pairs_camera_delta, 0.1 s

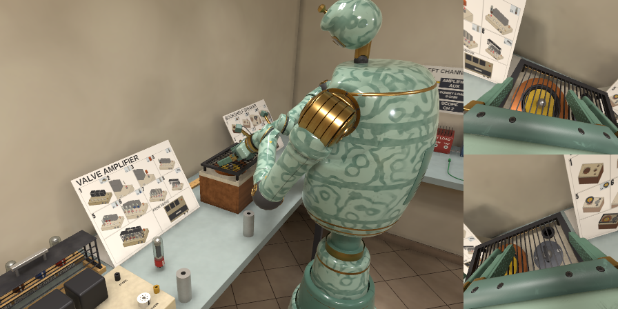R 63 -43 1439, -70 36 61, 59 -19 79, 108. L -16 6 1325, -71 34 61, 44 -47 77, 106. Base. Camera 735, 0 -92 -40

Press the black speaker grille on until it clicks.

R: position x=+0 y=+7 z=+3 | L: position x=+0 y=+7 z=+3 | base forward=+0 left=+0 turn_left=+0.0
